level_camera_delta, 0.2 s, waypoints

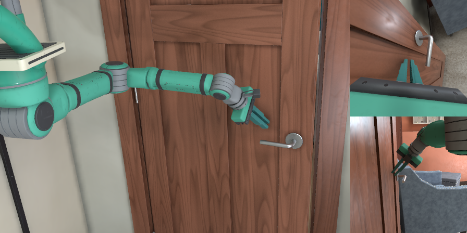R 285 616 1354, 60 71 38, -37 66 -65, 9. Camera 1602, -3 38 92, 100 8 0

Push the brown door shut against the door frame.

R526499550500489500501
